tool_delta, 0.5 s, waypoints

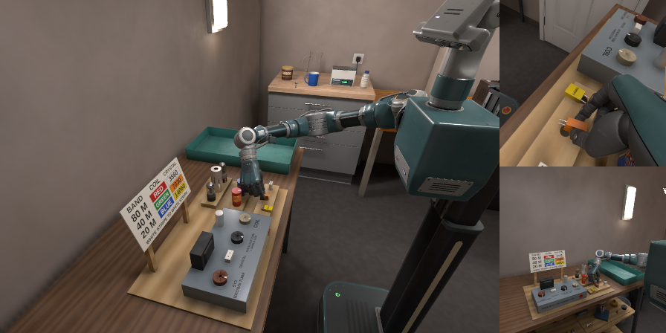R 51 621 775, 36 93 -6, -15 0 -99, 1, tips 15 35 124, 17 57 126, 7 43 68, -10 40 60, -21 40 55. Base. Camera 668, 0 54 84, 100 0 0

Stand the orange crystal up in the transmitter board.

R508501479500499500499t501508498i501491497m500501496r500500499l500501497 B500500500
